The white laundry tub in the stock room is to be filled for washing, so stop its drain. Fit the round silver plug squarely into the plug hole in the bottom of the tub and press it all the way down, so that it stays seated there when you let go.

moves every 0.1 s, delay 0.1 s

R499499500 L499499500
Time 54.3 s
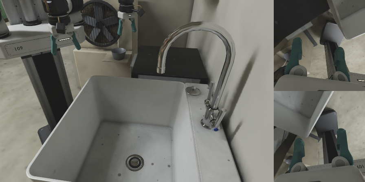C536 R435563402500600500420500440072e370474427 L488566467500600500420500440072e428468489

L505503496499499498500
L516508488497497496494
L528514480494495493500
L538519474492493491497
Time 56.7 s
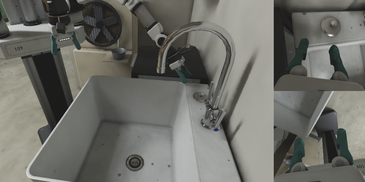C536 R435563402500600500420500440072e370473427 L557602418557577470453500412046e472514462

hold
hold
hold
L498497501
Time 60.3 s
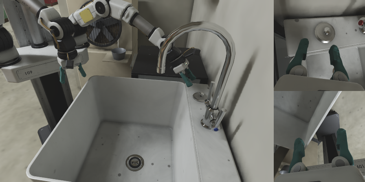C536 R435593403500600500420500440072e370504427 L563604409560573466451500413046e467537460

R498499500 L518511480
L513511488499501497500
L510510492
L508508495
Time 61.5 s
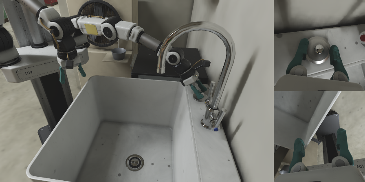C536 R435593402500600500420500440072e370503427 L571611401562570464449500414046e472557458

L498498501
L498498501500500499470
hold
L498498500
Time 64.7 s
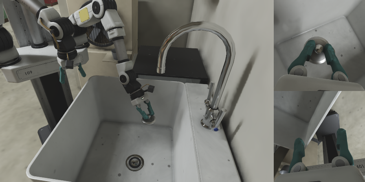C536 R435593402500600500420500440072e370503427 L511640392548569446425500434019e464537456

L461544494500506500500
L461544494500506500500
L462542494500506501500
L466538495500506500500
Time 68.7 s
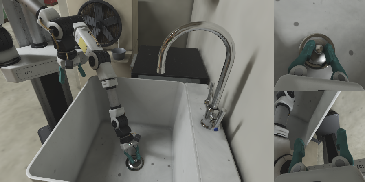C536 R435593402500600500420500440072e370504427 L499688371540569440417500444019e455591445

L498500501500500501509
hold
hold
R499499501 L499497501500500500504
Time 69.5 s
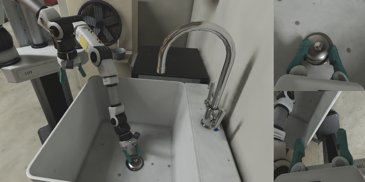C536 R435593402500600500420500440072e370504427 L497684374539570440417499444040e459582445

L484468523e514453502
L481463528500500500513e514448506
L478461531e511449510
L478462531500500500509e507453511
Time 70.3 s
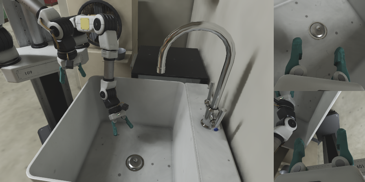C536 R435593402500600500420500440072e370503427 L484660394539570440417499444072e465549450

hold
hold
hold
hold
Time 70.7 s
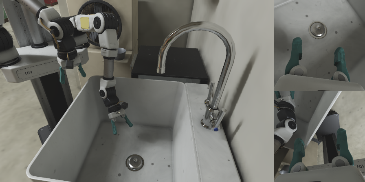C536 R435593402500600500420500440072e370504427 L484660394539570440417499444072e465549450

hold
hold
hold
hold
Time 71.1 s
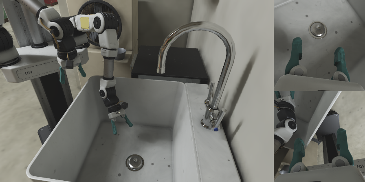C536 R435593402500600500420500440072e370503427 L484660394539570440417499444072e465549450

hold
hold
hold
hold
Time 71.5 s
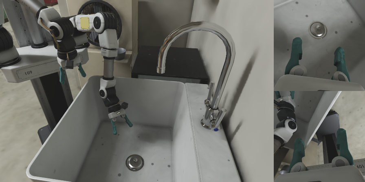C536 R435593402500600500420500440072e370504427 L484660394539570440417499444072e465549450

hold
hold
hold
hold
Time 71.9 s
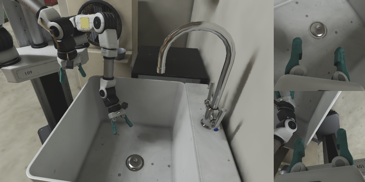C536 R435593402500600500420500440072e370504427 L484660394539570440417499444072e465549450

done
